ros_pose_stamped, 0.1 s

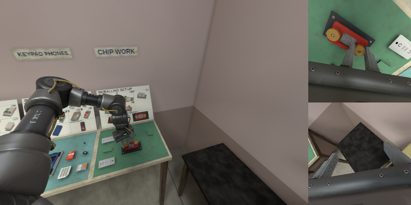R 478 -417 293, 71 25 -66, 19 -97 -16, 110. L 481 382 48, 1 0 -100, -88 48 -1, 24. Base. Camera 133 37 609, 79 35 -50, 41 -91 0
right_pose: {position: {x: 0.4783, y: -0.4167, z: 0.2926}, orientation: {x: -0.910, y: -0.057, z: -0.395, w: 0.113}}
right_gripper: {position: 0.1100}
left_pose: {position: {x: 0.4809, y: 0.3825, z: 0.0481}, orientation: {x: -0.511, y: 0.859, z: -0.003, w: 0.003}}
left_gripper: {position: 0.0236}
base: {forward: 0.0000, left: 0.0000, turn_left: 0.000}

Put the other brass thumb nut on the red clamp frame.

right_pose: {position: {x: 0.4785, y: -0.4168, z: 0.2924}, orientation: {x: -0.910, y: -0.057, z: -0.395, w: 0.113}}
left_pose: {position: {x: 0.4796, y: 0.3823, z: 0.0475}, orientation: {x: -0.574, y: 0.819, z: -0.002, w: -0.001}}
left_gripper: {position: 0.0386}
